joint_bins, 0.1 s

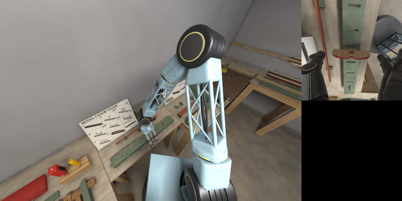R joints -13 37 34 137 -63 22 -124, 378 299 124, 1 1 -100, -70 -72 -1, 152, tips 0 -88 176, 30 124 157, 0 87 178, -30 124 157. Torso joints 652. Base. Camera 18 214 952, 66 9 -74, 13 -99 0

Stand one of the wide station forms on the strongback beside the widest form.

140 127 137 122 139 137 112 255 128 128 128 128 128 128 128 128 128 128 128 128 128 128 128 128
